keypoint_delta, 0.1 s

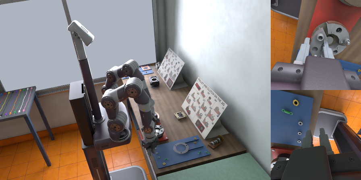R -24 1102 996, -1 100 0, -82 -1 -58, 21. L -8 1102 1220, 1 100 0, 93 -1 36, 31. Base. Camera 1188, -6 53 85, 99 11 0

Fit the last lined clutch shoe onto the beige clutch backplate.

R500500500 L500503500471501489529500511 B500500500
